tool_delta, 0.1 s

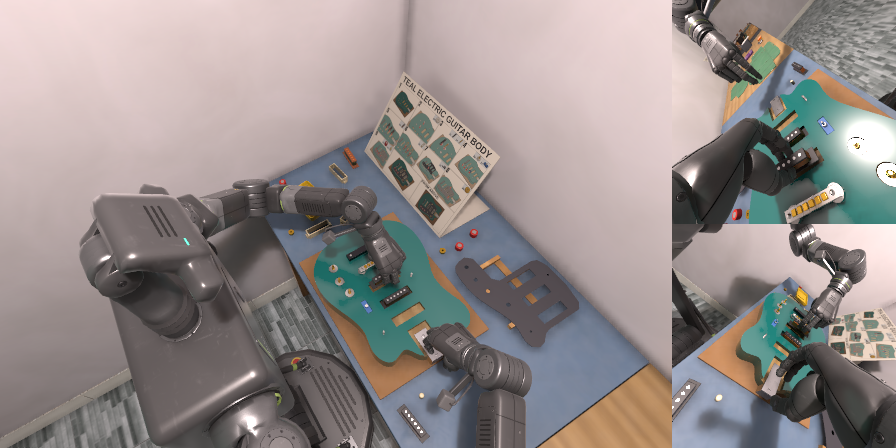R 150 932 243, 0 100 0, -52 0 85, 27, tips 15 26 125, 24 68 125, 6 68 126, -10 40 66, -21 39 60. L 43 974 468, 9 99 5, -50 0 87, 13, tips 15 -32 124, 24 -59 125, 6 -59 125, -10 -42 56, -22 -42 51. Base. Camera 1890, -7 84 54, 100 9 0

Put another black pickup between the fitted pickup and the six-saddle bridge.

R500500500500500500499t500499500i500500500m500500500r500500500l500500500 L500501503500499500487t501490497i499506498m500505498r500500500l501501501 B500500500
